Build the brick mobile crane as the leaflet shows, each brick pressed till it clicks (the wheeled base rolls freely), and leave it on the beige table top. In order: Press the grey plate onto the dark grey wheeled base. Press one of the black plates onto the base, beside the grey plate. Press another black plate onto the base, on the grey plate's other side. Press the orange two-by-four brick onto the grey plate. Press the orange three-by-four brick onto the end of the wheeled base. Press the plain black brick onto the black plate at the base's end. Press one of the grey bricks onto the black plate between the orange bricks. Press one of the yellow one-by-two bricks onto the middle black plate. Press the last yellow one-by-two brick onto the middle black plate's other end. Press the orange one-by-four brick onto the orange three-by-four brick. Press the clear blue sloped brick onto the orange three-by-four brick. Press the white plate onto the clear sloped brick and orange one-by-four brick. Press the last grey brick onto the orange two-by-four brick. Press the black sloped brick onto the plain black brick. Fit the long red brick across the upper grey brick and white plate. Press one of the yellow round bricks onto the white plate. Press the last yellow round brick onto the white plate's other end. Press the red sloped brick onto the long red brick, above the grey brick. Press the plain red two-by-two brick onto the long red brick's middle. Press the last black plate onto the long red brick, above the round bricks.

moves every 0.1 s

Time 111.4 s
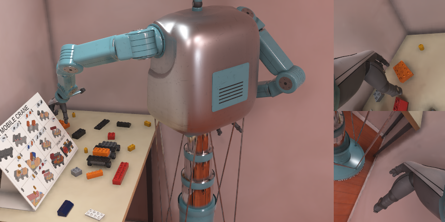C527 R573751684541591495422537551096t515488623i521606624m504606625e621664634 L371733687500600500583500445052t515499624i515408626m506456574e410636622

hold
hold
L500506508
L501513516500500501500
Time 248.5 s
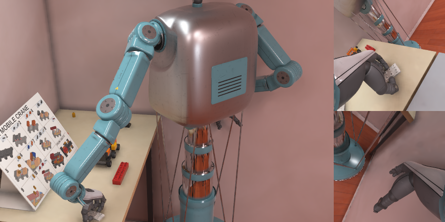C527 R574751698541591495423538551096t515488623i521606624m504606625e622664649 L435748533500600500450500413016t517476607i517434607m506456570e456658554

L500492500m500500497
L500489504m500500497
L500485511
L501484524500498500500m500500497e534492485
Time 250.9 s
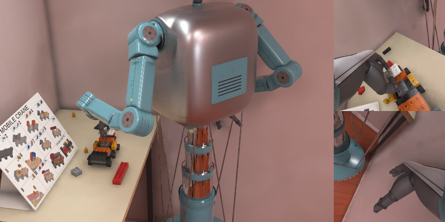C527 R574751698541591495423537551096t515488623i521606624m504606625e622663649 L434726638506600499483500402016t517475607i517433608m506455563e472673565

L500500500
hold
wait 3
L500505500500500502500
L500510499499501504500
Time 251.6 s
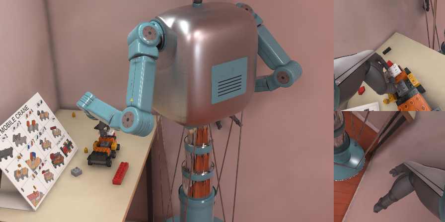C527 R574751698541591495423537551096t515488623i521606624m504606625e622663649 L434727638505600499483500402016t517475607i517433608m506455563e473673565

L500510499
L500506500
hold
hold
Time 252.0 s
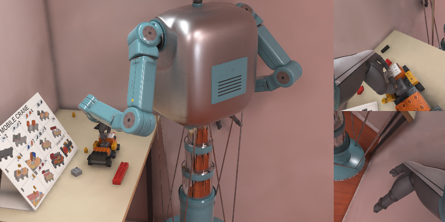C527 R574751698541591495423537551096t515488623i521606624m504606625e622663649 L434730638503600498482499402016t517475607i517433608m506455563e474673565

hold
hold
L500501500
hold
L500500500
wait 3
Lt500493497i502508497
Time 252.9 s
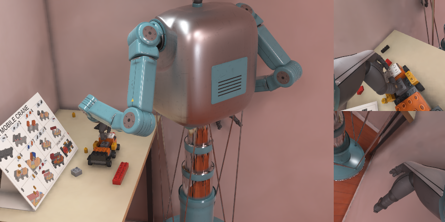C527 R574751698541591495423537551096t515488623i521606624m504606625e622663649 L434730638503600498482499402016t517475607i517433608m506455563e474673565

Lt501500500i500501500
Lt500501500i500499500
Lt500502500i499498500
Lt499503500i499497500
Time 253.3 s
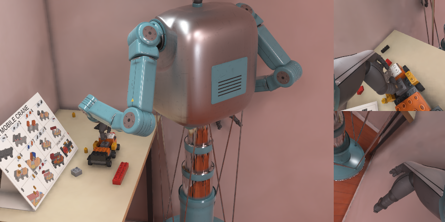C527 R574751698541591495423537551096t515488623i521606624m504606625e622663649 L434730638503600498482499402017t517476607i517432608m506455563e474673565

Lt499504500i499497500
Lt499505500i499494500m500501504
Lt499503499m500500506
Lm500500506
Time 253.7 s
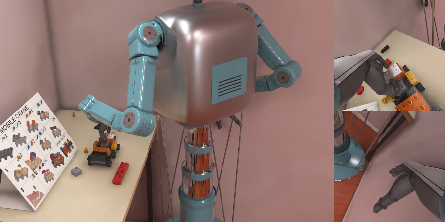C527 R574751698541591495423537551096t515488623i521606624m504606625e622663649 L434730638503600498482499402025t516481607i516427608m506456567e474673565

Lm500500506
Lm500501505
hold
Lm500500502
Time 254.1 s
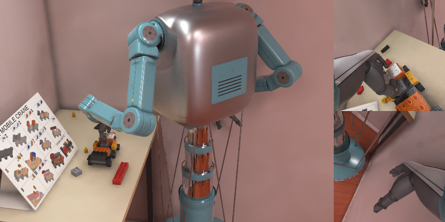C527 R574751698541591495423537551096t515488623i521606624m504606625e622663649 L434730638503600498482499402025t516481606i516425608m506457573e474673565

hold
L500498500
L500495500
L500493500
L500492500
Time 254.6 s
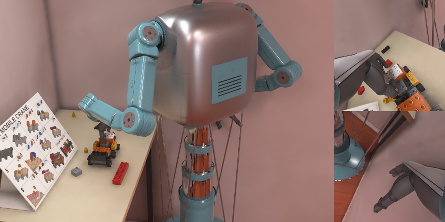C527 R574751698541591495423537551096t515488623i521606624m504606625e622663649 L434728638503600498482499402025t516481606i516425608m506456574e474673565

L500493500
hold
hold
hold
Lt501495500i501506499
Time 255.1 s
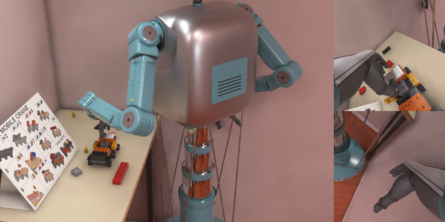C527 R574751698541591495423537551096t515488623i521606624m504606625e622663649 L434726638503600498482499402025t516481606i516425608m506456574e473673564

L500500500501500501500t502489500i502512500
L499500500i502512500
Lt501492500i501512500
L499500501500499500500t500494500i500505500
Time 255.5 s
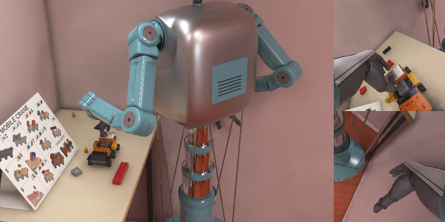C527 R574751698541591495423537551096t515488623i521606624m504606625e622663649 L433726638502600499482500402009t518471606i518438608m506456574e474673564

L499500501500499501500i500505500
Lt500495500
L500500500501500501500t500503499i501503499
Lt501498497i502507496m500500498
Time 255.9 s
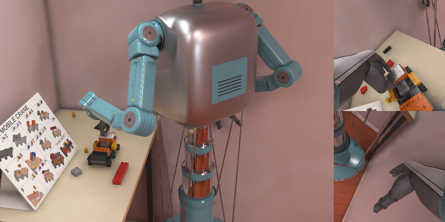C527 R574751698541591495423537551096t515488623i521606624m504606625e622663649 L433726638500600500483500402001t518466606i518443608m506456574e474673564

Lt500498500i500501500m500500501
L500503501t500497501i499499501m500500501
L500506500t500498502
L499509499t500497498i500503498m500500499
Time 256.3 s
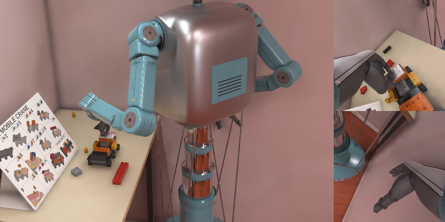C527 R574751698541591495423537551096t515488623i521606624m504606625e622663649 L433727638500600500483500402000t518465607i519444608m506456574e475673565

L499512497t500499500i500499500m499500500
L500515496m499500500
L500517496m500500501
L500516496t499503502
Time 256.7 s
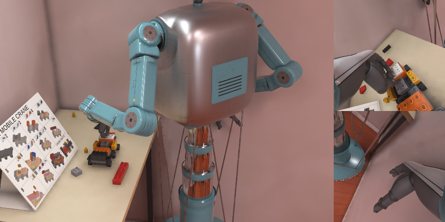C527 R575751698541591495423537551096t515488623i521606624m504606625e622663649 L433729638500600501483501402000t518461603i519445605m506456574e475673565

L500514496t500501502i500501502m500500499
L501506498t500498501i500504501m500500497
L501496500t501494499i501506499
L501489501m500500497
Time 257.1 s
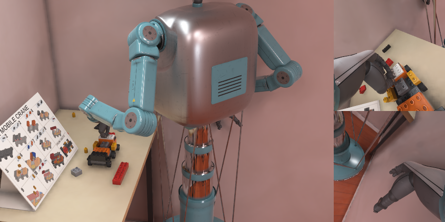C527 R574751698541591495423538551096t515488623i521606624m504606625e622664649 L433729638500600500483500402000t518460604i519447605m506457572e475673565

L499483500t500503503i499495503m500500502
L491480494i499495503
L483479490
L485486492
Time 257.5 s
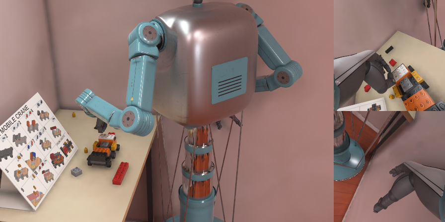C527 R574751698541591495423537551096t515488623i521606624m504606625e622663649 L429721636500600500483500401000t518462606i519443608m506457574e472671563

L494494496
hold
hold
hold
hold
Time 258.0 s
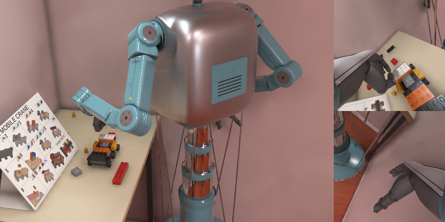C527 R574751698541591495423538551096t515488623i521606624m504606625e622663649 L428720635500600500483500402000t518463606i519443608m506457574e471671562

hold
L505507503
L510514505
L512517506
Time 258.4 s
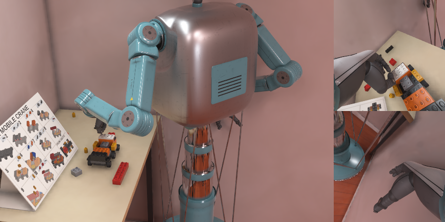C527 R574751698541591495423537551096t515488623i521606624m504606625e622663649 L430723636500600500483500402000t518463606i519443608m506457574e472671563

L511515506
L506512504
L502509501
L500510498
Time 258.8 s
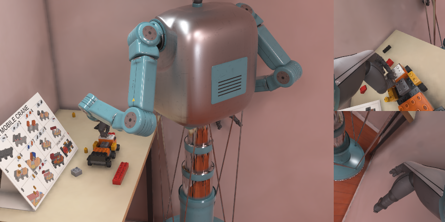C527 R574751698541591495423537551096t515488623i521606624m504606625e622663649 L433728638500600500483500402000t518463606i519443608m506457574e475673565

L500513496
L500516496
L500520495
L500520495t499502503
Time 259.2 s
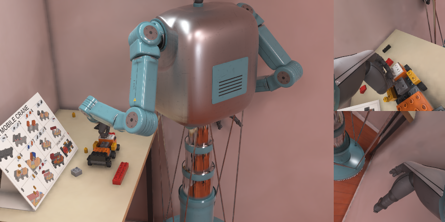C527 R575751698541591495423537551096t515488623i521606624m504606625e622663649 L433730638499600502483502402000t518461603i519443605m506457574e475673565

L500517495
L500508497t500503505i499500504
L501498500i499500505
L501491501t500504506i499499505
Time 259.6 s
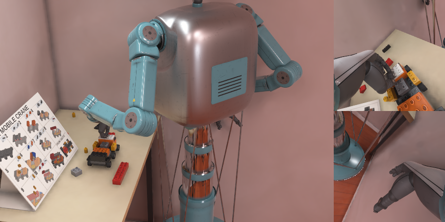C527 R574751698541591495423537551096t515488623i521606624m504606625e622664649 L433729637500600500483500401000t518462605i519444607m506457574e475673565

L499486500500500500500
L490480494t500500501i500499500
L483479489t500498498i500500498
L486486491
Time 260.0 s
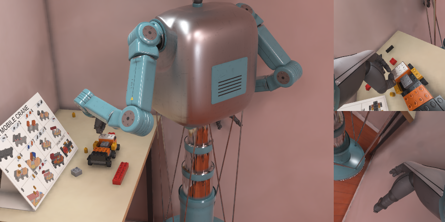C527 R574751698541591495423538551096t515488623i521606624m504606625e622663649 L428721634500600500483500401000t518464608i518443609m506457574e472671562

hold
hold
L500500500
hold
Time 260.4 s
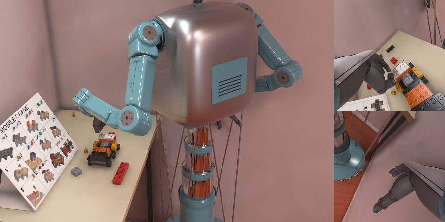C527 R574751698541591495423537551096t515488623i521606624m504606625e622663649 L428720634500600500483500401000t518463607i518443608m506457574e471671562

hold
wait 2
Lt500504504i499495506
Lt500517514i497481515
Lt500534518i495463517
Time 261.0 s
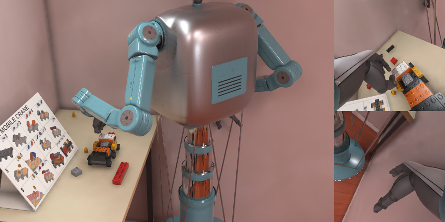C527 R574751698541591495423537551096t515488623i521606624m504606625e622663649 L428720634500600500483500401014t518472616i516431620m506457574e471671562

Lt500539513i497462509
Lt499533503i500471499
Lt498518498i502486497
Lt498509498
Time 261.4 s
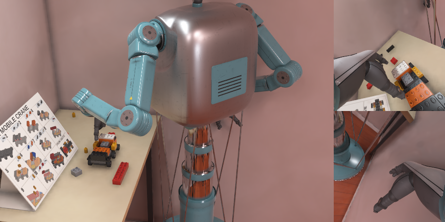C527 R574751698541591495423537551096t515488623i521606624m504606625e622663649 L428720634500600500483500401069t516510624i515394624m506457574e471671562

hold
hold
L495500491500494500500t500497501i500503501
L489500480500487500500t500492502i500508502
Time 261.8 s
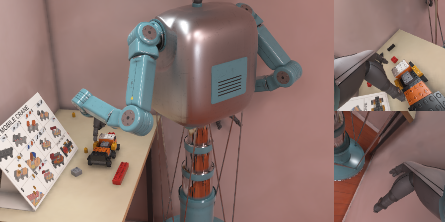C527 R574751698541591495423538551096t515488623i521606624m504606625e622663649 L426720632500600500488500401070t515511623i515395624m506457574e472670561

L483500467500480500500t500487501i500511501
L479501459500475500500t500486501i500512501
L476504453500471500500t500490500i500512500
L474507451500470500500t500490499i500513500
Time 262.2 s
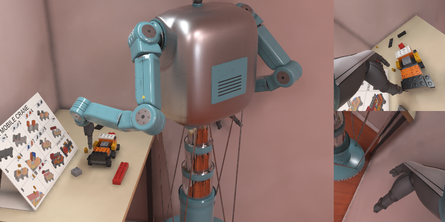C527 R574751698541591495423537551096t515488623i521606624m504606625e622663649 L418721614500600501525501403047t516496625i515411625m506457574e483668559

L474512450500469500500t500489500i500512500
L474516452499468500500t500489500i500510500
L477517457499469500500t500496500i500505500
L481516465499472500500t500498500i500503500
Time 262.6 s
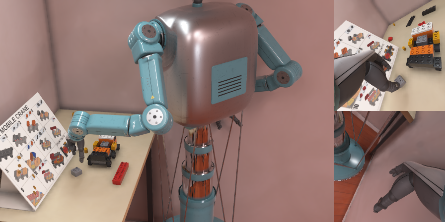C527 R574751698541591495423537551096t515488623i521606624m504606625e622663649 L409727594501600501564500423032t516486625i515422625m506457574e491669561

L487517475499482501500t500498500
L491516484t500497500
L495511493t500495499i500507499
L498504498500500500500t500499500i500501500
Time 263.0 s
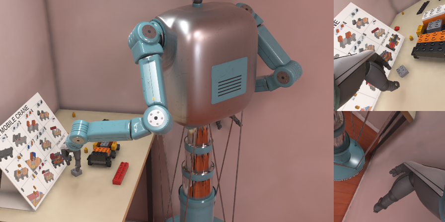C527 R574751698541591495423537551096t515488623i521606624m504606625e622663649 L406733588500600500572500431028t515484624i515424625m506457574e491671564

hold
Lt500501500
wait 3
L502506509e499499498
L503513516e498499497
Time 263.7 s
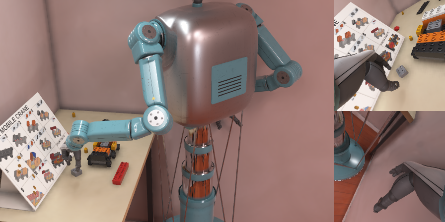C527 R574751698541591495423537551096t515488623i521606624m504606625e622664649 L407734590500600501572500431028t515483624i515424625m506457574e491671563

L503517517e496498497
L503518513e495498497
L502517507e496500499
L501515502e497503502
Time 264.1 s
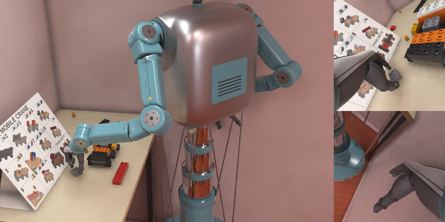C527 R574751698541591495423537551096t515488623i521606624m504606625e622664649 L408741595500600500572500431028t515483624i516424625m506457574e489671562

L500509500e499502503
Le500501501
L500501500
hold
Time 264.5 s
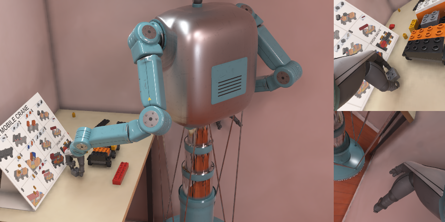C527 R574751698541591495423537551096t515488623i521606624m504606625e622664649 L408743595500600501572500431028t515483624i516424625m506457574e489671563

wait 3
Lt500495500i500505500
hold
Li500505500
Lt500496500i500505500
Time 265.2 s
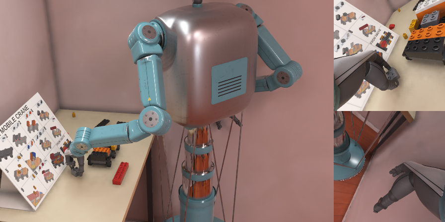C527 R574751698541591495423538551096t515488623i521606624m504606625e622664649 L408743595500600501572500431022t516479624i516428625m506457574e489671563

Lt499496500i499505500
Li499505500
Lt500496500i500505500
Li501504499
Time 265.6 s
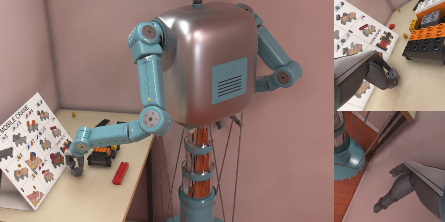C527 R574751698541591495423537551096t515488623i521606624m504606625e622664649 L408743595500600501572500431017t515476624i515432626m506457574e489671563

Lt501490498i502511497m500500498
Lt501484496i502517495m500500497
Lt502482495i502517495m500500497
Lt502481495i503518494m500500497
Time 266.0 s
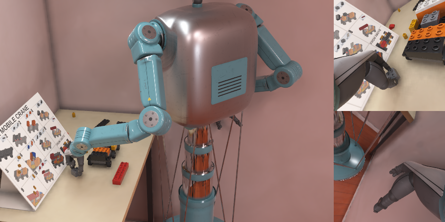C527 R574751698541591495423537551096t515488623i521606624m504606625e622664649 L408743595500600501572500431015t515475624i515434625m506456571e489671563

Lm500500497
Lm500500497
L501494501m500500497
L502483502
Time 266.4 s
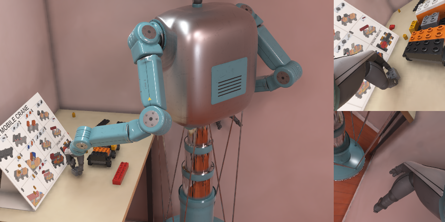C527 R574751698541591495423538551096t515488623i521606624m504606625e622664649 L408742595500600501572500430015t515475624i517434625m506456568e489671563

L505473504500505500500m500500497
L510466509500515500500
L515461515500526500500m500500497
L521456519500533500500
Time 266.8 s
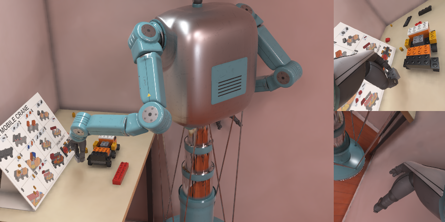C527 R574751698541591495423538551096t515488623i521606624m504606625e622664649 L412727600500600500552500415015t515475624i517434625m506456564e489665556

L526461524500536500500
L530474528501538500500m500499499e477479483
L531492529501538499500e473488491
L530508527500536499500
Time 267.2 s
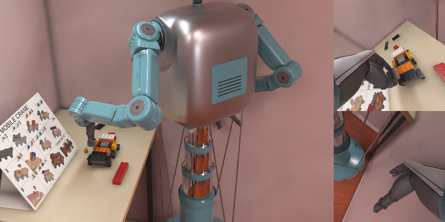C527 R574751698541591495423537551096t515488623i521606624m504606625e622664649 L423718610499600500508500400015t515475624i517434625m506456563e480657549

L524518522500528499500
L517522515501514499500
L509517508501504499500
L504508503
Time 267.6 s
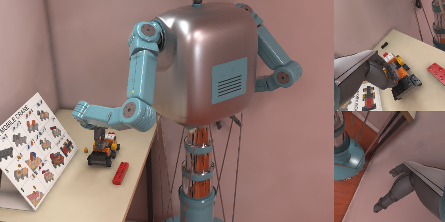C527 R574751698541591495423537551096t515488623i521606624m504606625e622664649 L430726618500600500483501402015t515475624i517434625m506455563e475659551

L501502501
L500500501500500500500t503481495i501518495
L500500500
hold
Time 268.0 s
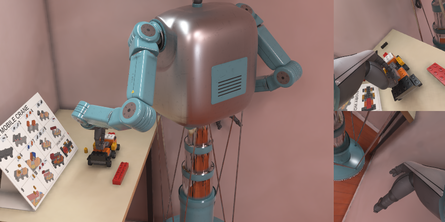C527 R574751698541591495423537551096t515488623i521606624m504606625e622664649 L430726618500600500483501402015t516475624i515434626m506455563e475660551

hold
hold
L500502501500499500500
L501504501500498500500
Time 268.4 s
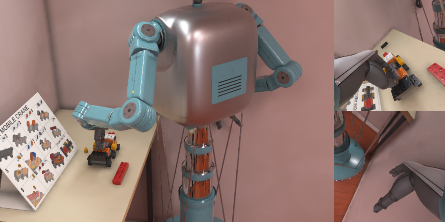C527 R574751698541591495423538551096t515488623i521606624m504606625e622664649 L430727618500600500483501401015t517475624i515434626m506455563e475660551

L501505501
L500504500
L499503500
hold
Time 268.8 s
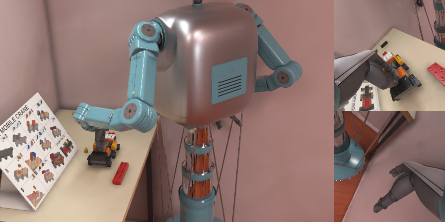C527 R574751698541591495423537551096t515488623i521606624m504606625e622664649 L430728618500600501484501401015t516475624i515434626m506455563e476660552

L500501501
L500502500
L500504499
L500506498
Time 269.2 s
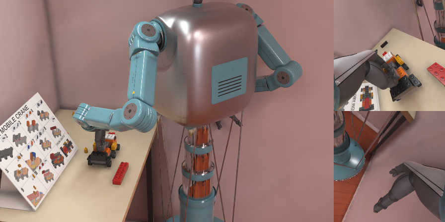C527 R574751698541591495423537551096t515488623i521606624m504606625e622664649 L430728618500600501484501401015t516475624i515434626m506455563e476661552

hold
L500504499499500500500t501482495i503518494
hold
hold
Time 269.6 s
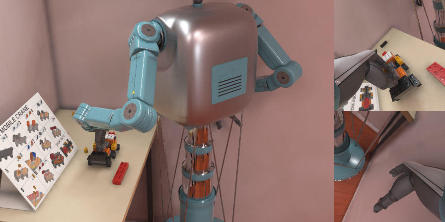C527 R574751698541591495423537551096t515488623i521606624m504606625e622664649 L430729618500600500484500401015t515475624i515434625m506455563e476661552

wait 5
L499501500t501491498i502509498
L499500501500500500500t500499500i500501500
Lt500501500i500499500
L500500501t500501500i500498500
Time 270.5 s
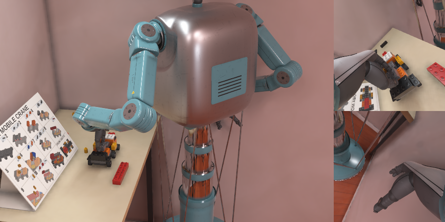C527 R574751698541591495423537551096t515488623i521606624m504606625e622664649 L430728618500600500484500401017t515476624i515433626m506455563e475661552

L500498500t500502500i500498500
L500494500t500502500i500498500
L500487500t500506500i500493500m500501504
L500481500t500504500i500494500m500502507
